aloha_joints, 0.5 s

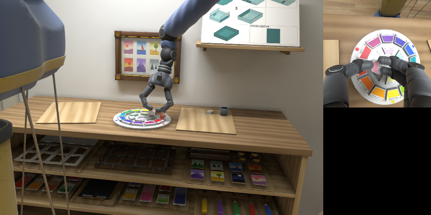R joints 92 51 -125 98 -64 20 51, 612 -371 854, -36 19 -91, 14 98 15, 12, tips 0 -20 159, 15 11 158, -15 19 161. Torso joints 829. Base. Camera -689 -570 1263, 95 12 -29, 13 -99 3
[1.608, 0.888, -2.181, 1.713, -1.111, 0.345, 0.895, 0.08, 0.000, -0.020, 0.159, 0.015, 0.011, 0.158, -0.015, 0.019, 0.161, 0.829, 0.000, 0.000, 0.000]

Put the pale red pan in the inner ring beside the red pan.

[1.696, 0.651, -2.353, 1.751, -1.214, 0.209, 0.222, 0.00, 0.000, -0.015, 0.156, 0.015, 0.011, 0.158, -0.015, 0.010, 0.157, 0.829, 0.000, 0.000, 0.000]
